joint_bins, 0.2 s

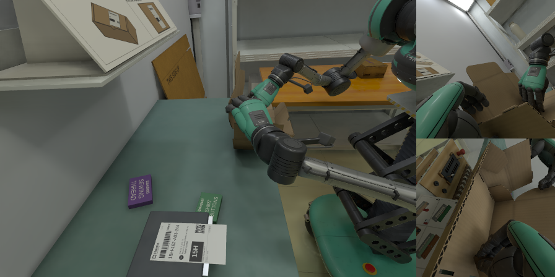R joints 29 25 -28 118 26 -70 -39, 538 -86 826, 52 -21 -83, 39 92 1, 0, tips 13 39 124, 22 52 126, 5 49 124, -12 50 119, -27 48 109. L joints 40 42 -24 87 130 -57 -77, 569 128 921, 24 -75 -61, -21 58 -79, 51, tips 14 -14 125, 21 -80 125, 4 -80 125, -12 -82 121, -30 -82 109. Torso joints 194. Base. Camera 604 647 1201, 11 -84 -54, -99 -9 -7

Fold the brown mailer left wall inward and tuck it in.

128 128 128 128 128 128 128 0 128 128 128 128 128 128 128 128 128 128 128 128 128 128 128 130 129 129 119 131 113 124 136 128 129 128 128 128 128 128 128 128 128 128 128 128 128 128 128 128 128 128
